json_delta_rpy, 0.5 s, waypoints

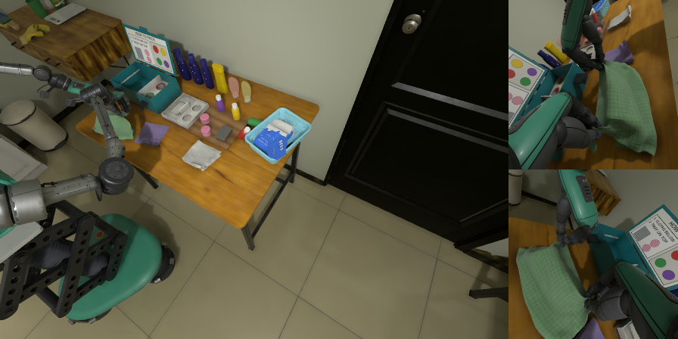R 571 34 812, 0 1 -100, 71 70 0, 0, tips 15 39 125, 22 51 126, 3 47 125, -13 47 122, -28 49 109. L 558 181 793, 0 0 -100, -58 81 0, 0, tips 14 -39 126, 21 -53 126, 2 -50 126, -13 -47 122, -28 -49 109. Base. Camera 230 -888 1528, 42 30 -86, 48 -87 -7

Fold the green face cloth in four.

{"right": {"position": {"x": -25.0, "y": 16.4, "z": 65.6}, "rotation": {"roll": -2.0, "pitch": 1.9, "yaw": -1.3}, "thumb": {"thumb_x": 4.5, "thumb_y": 36.2, "thumb_z": -19.3}, "index": {"index_x": -3.7, "index_y": -21.3, "index_z": -10.5}, "middle": {"middle_x": 1.6, "middle_y": -10.4, "middle_z": -6.5}, "ring": {"ring_x": 0.0, "ring_y": -0.1, "ring_z": 0.0}, "little": {"little_x": 0.1, "little_y": 0.6, "little_z": 0.0}}, "left": {"position": {"x": -11.1, "y": 15.0, "z": 75.7}, "rotation": {"roll": 2.2, "pitch": 1.6, "yaw": 6.8}, "thumb": {"thumb_x": 6.4, "thumb_y": -40.0, "thumb_z": -20.4}, "index": {"index_x": -2.1, "index_y": 24.0, "index_z": -11.1}, "middle": {"middle_x": 3.2, "middle_y": 11.3, "middle_z": -6.1}, "ring": {"ring_x": 0.0, "ring_y": -0.2, "ring_z": 0.0}, "little": {"little_x": 0.1, "little_y": -0.7, "little_z": 0.0}}}
